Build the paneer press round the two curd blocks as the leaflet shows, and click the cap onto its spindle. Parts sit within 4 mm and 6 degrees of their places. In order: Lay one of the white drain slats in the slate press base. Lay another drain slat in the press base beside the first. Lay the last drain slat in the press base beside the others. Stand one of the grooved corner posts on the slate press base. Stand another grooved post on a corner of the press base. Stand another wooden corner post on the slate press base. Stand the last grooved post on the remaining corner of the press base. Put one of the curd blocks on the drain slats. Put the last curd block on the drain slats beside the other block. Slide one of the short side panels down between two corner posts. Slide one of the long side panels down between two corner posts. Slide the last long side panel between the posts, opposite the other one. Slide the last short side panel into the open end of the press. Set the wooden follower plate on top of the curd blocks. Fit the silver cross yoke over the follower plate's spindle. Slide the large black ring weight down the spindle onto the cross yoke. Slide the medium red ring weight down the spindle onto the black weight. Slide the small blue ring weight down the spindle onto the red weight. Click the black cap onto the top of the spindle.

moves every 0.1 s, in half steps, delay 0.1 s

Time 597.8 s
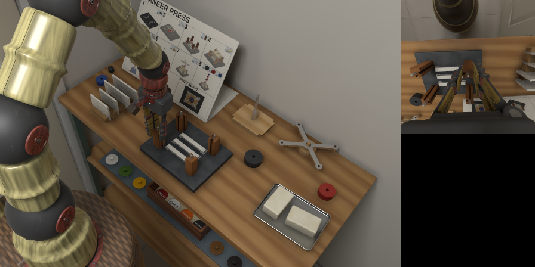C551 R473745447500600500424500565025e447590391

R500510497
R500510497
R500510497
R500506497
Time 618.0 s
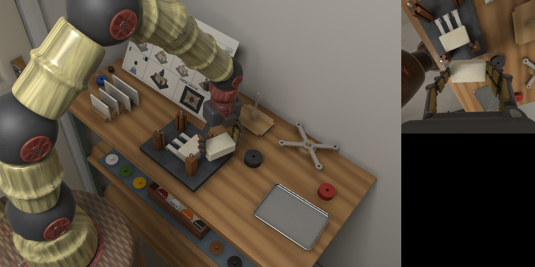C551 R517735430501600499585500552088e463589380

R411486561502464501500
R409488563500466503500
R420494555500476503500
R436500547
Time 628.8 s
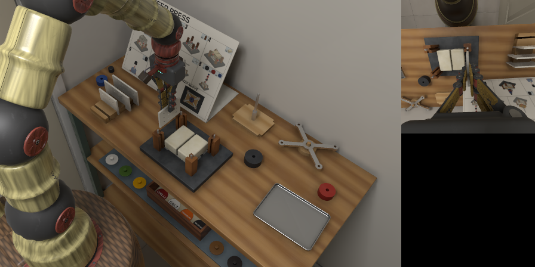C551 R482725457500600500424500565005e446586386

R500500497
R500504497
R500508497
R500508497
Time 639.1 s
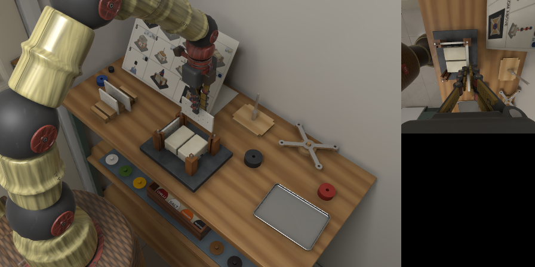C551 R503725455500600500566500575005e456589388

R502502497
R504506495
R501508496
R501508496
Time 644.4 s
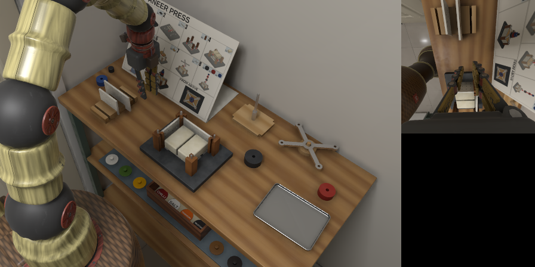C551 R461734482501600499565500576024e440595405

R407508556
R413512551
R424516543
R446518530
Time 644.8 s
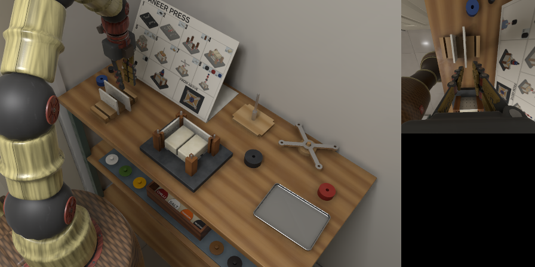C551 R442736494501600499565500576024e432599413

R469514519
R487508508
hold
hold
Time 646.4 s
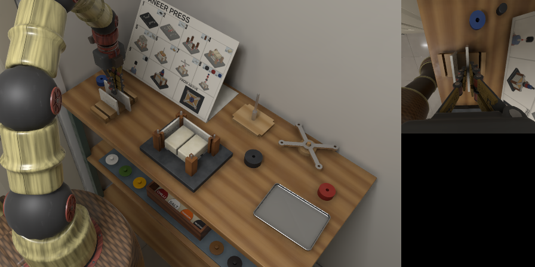C551 R433752499500600500565500576005e429609422

hold
R500484497
R501470496
R503456492
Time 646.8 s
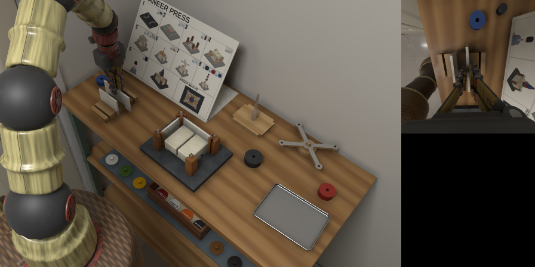C551 R433751499500600499565500576005e429609422

R510452483
R524452468
R539454450
R554452433
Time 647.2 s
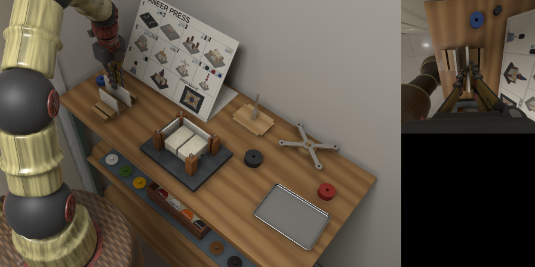C551 R436742495500600500565500576005e431601414

R564450423
R568452418
R569456416
R569458416
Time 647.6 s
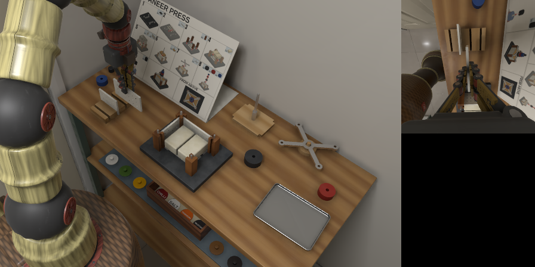C551 R447733482500600501565500576005e435593403

R570460415
R570462415
R571464413
R571468413
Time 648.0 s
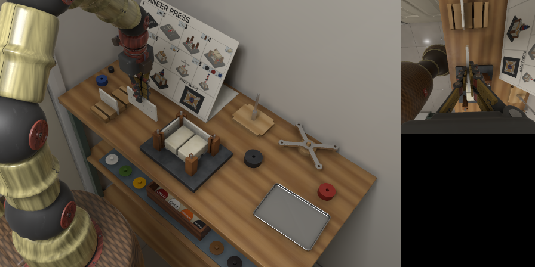C551 R461726465500600500565500576005e439586389

R574470413
R574476413
R572484416
R562500426
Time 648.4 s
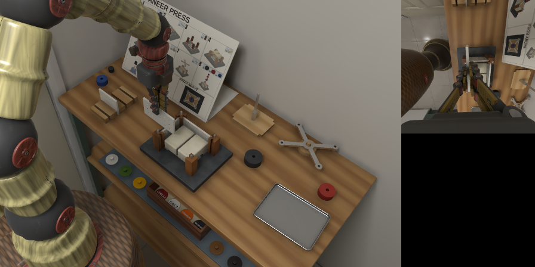C551 R476720448500600500565500576005e441581376

R549514439
R530524462
R513526482500500497500
R502516494
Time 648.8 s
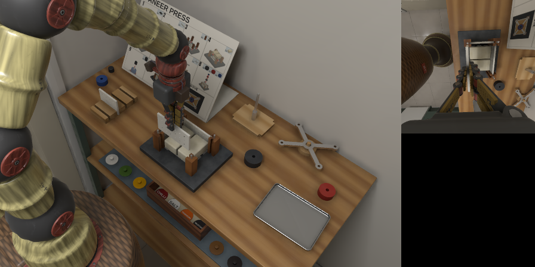C551 R486722436500600500565500576005e443581372

hold
R500496497
hold
hold
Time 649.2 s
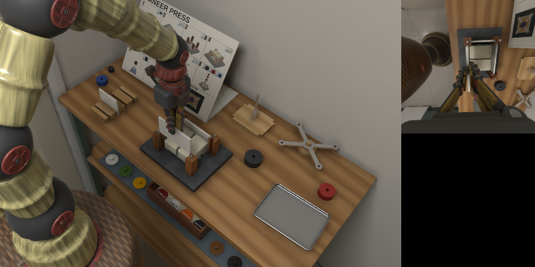C551 R486725435501600500565500576005e444582373

hold
R501498498
hold
hold
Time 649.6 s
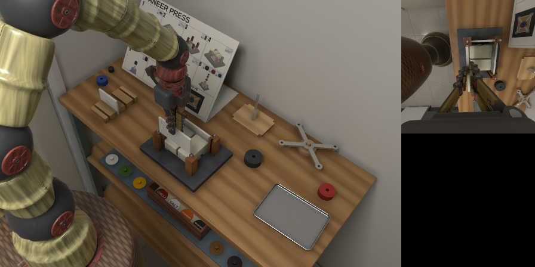C551 R486725435501600500565500576005e444582373

hold
R498500499
R497504500
R497506500500502500500
R498506499
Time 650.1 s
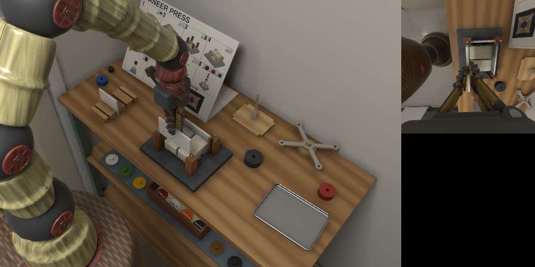C551 R486726436501600500565500576005e444582374

R500508497
R500508497
R500508497
R500508497
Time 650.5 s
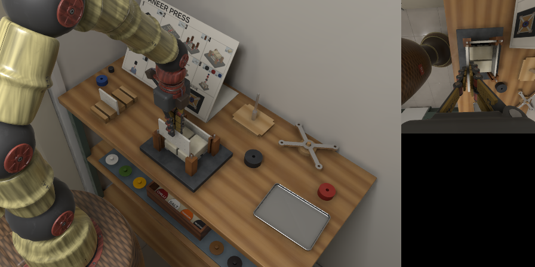C551 R486728436501600500566500575005e445583375

R501510496
R501508496
R500508497
hold
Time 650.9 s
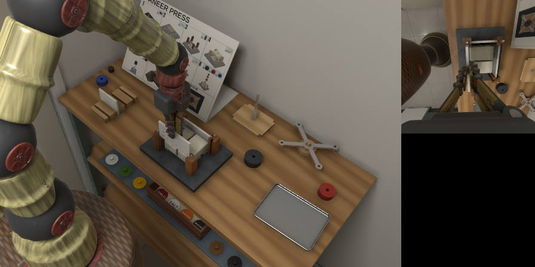C551 R486731436501600500566500575005e446584376

hold
hold
hold
hold
R501512496
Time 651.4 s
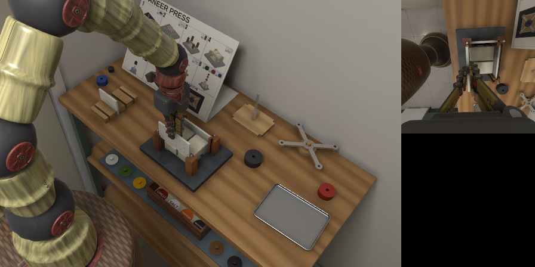C551 R486731436501600500566500575005e446584377

R501528496
R500546497
R501554498
R500556497
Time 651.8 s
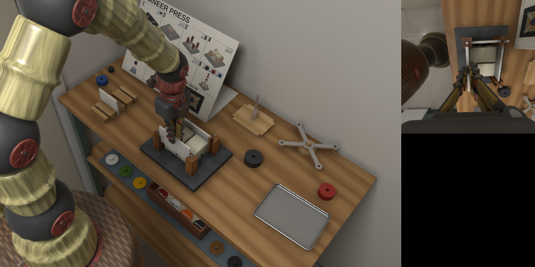C551 R486738436501600499566500575005e449586380

R500548497
R500532497
R501518496
R501506496
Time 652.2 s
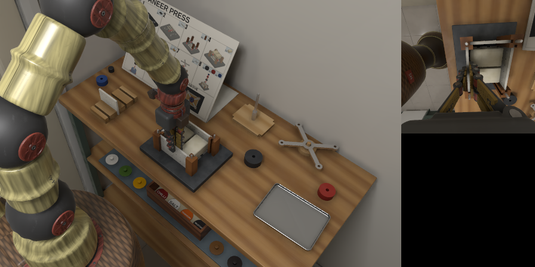C551 R486748436501600499566500575005e452591386

hold
hold
R501498498
hold
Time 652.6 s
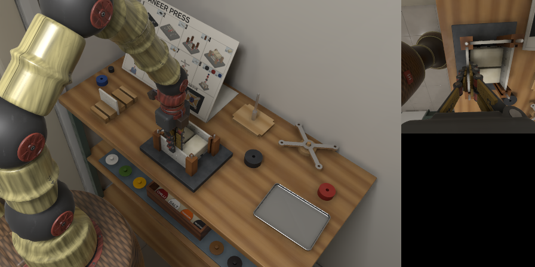C551 R486748436501600500566499575005e453592387

hold
hold
R500496497
R500496497500500500500
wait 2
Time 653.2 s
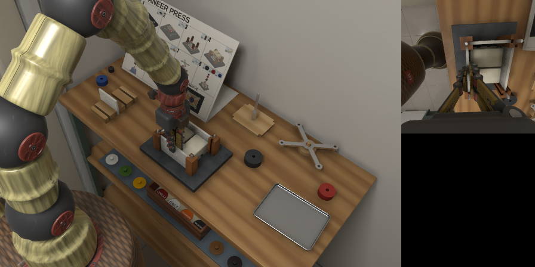C551 R486748436501600500566500575005e453592387

R500496497500500500510
hold
hold
hold
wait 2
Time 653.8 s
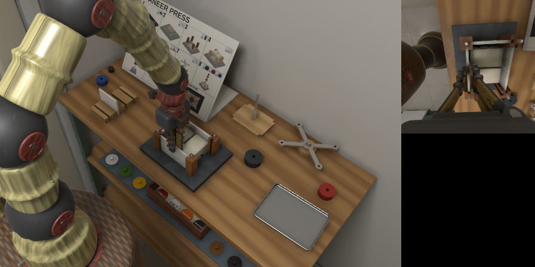C551 R486748436501600499566500575007e453592387

hold
hold
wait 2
R500480497
R498462499500500500508
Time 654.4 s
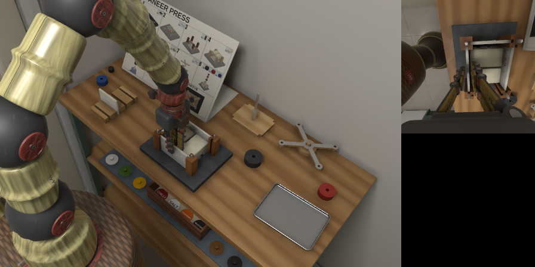C551 R486747436500600499566500575016e452591386

R491448508
R478448516
R457454538
R440464555
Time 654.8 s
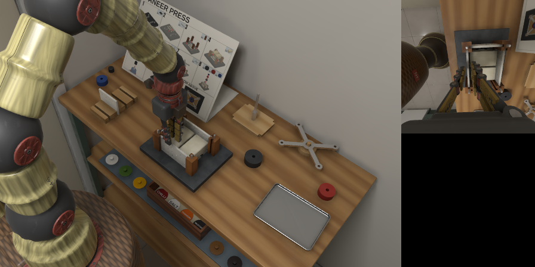C551 R483738439501600499566500575016e449588383

R428476568
R422484572
R418490571
R420492572
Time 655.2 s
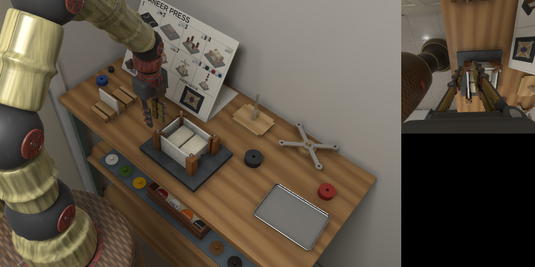C551 R468734453502600499566500575024e442587386

R419496570
R420500572503498502500
R420502572
R420504572
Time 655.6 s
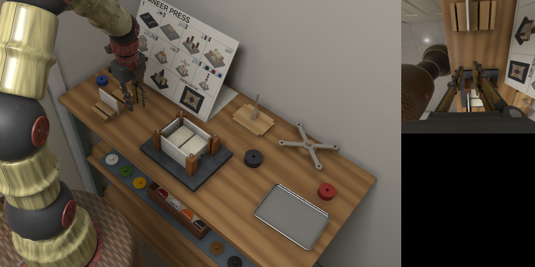C551 R452734469501600499565500576024e436589395

R420508572
R421512571
R427516566
R436518557
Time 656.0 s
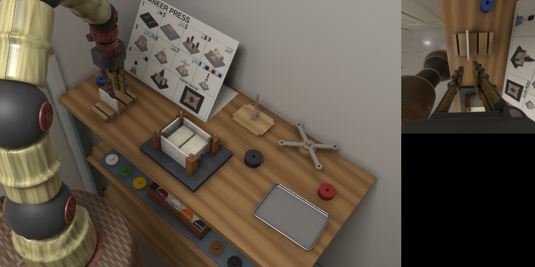C551 R436736484501600499565500576024e430595405

R453518540
R472516524
R488508509
hold
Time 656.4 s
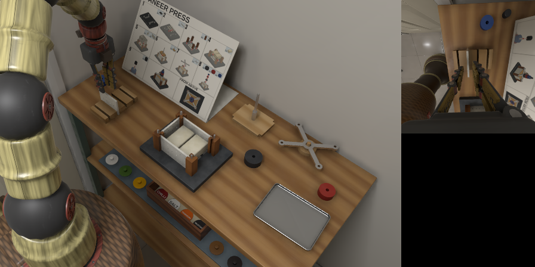C551 R427740492501600499565500576024e426600413

hold
hold
R501518496
R502536497
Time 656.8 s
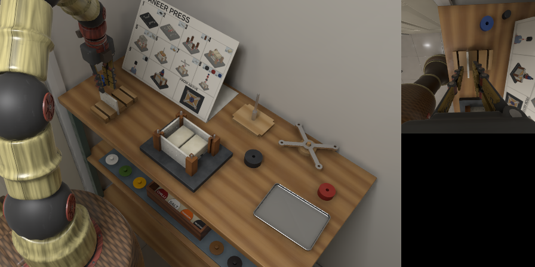C551 R427740492501600500565500576024e426600413

R504548495
R501542498502500501476
R501532496
R501516496
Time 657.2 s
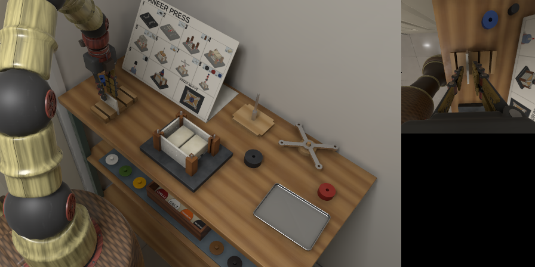C551 R427750492500600500565500576024e426605417

R500504497
hold
hold
hold
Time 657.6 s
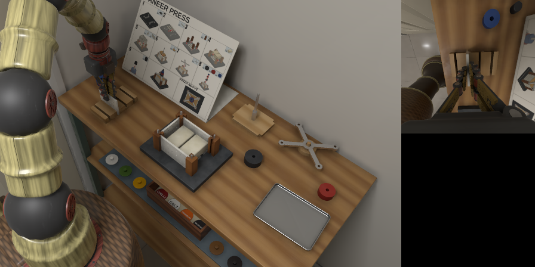C551 R427752492500600500565500576006e426606418

hold
hold
R500484497
R501470496
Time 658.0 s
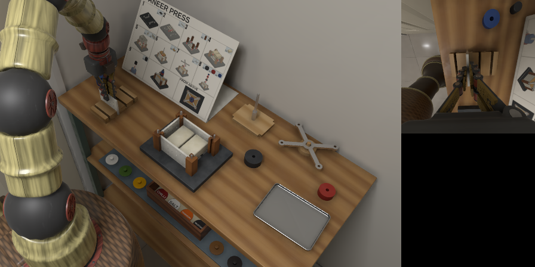C551 R427752492500600500565500576005e426606418

R505458494
R514456488
R533456475
R555456459
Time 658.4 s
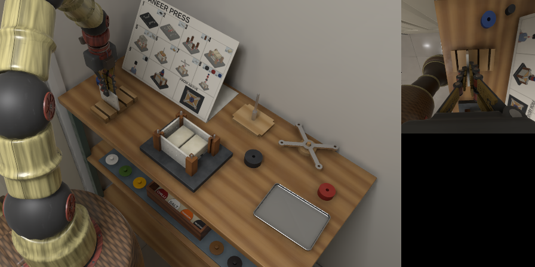C551 R429744490500600501565499576005e427602414

R578452441
R594450430500496500500
R603450424498476499500
R606454424498454499500
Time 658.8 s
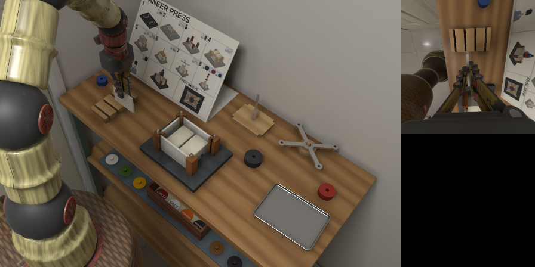C551 R445735479499600501563499577005e433594403

R600460427498438499500
R594464433500430497500
R587468435498426496500
R583470437498424496500
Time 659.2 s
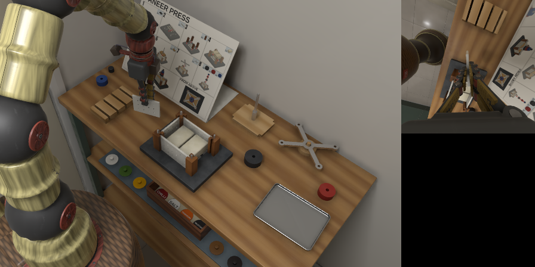C551 R466728465499600502524499597005e440588391

R582474439497424498500
R583474442498426499500
R585476438498426499500
R589478436500426497500
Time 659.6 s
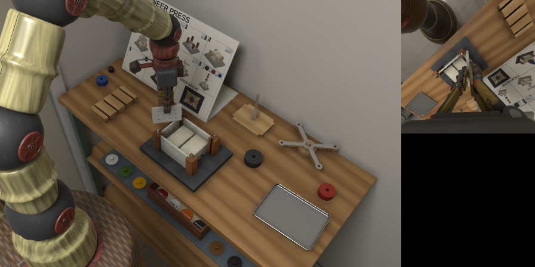C551 R482723452499600500473499596005e445584383

R594482433500428497500
R595488431500432497500
R585500438498450499500
R568514451498470499500
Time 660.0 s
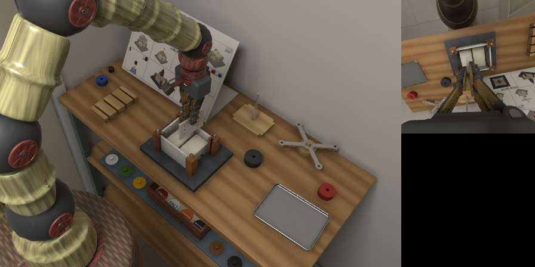C551 R501720439499600501431499572005e450583376

R540524470497486498500
R517526487
R502516497500498497500
hold
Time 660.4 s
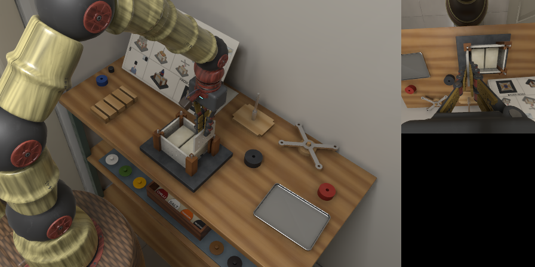C551 R508725434500600499425500566005e455585377

hold
hold
hold
R500502497
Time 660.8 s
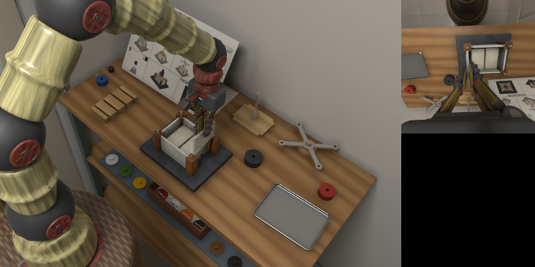C551 R508725434500600500424500565005e455585377

R501506496
R499510494
R500510497
R500510497
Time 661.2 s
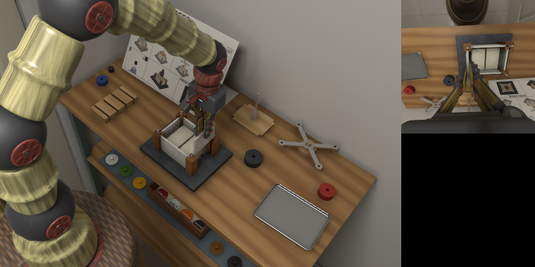C551 R508727434500600500424500565005e456586377

R500508497
R500508497
R500508497
R500508497
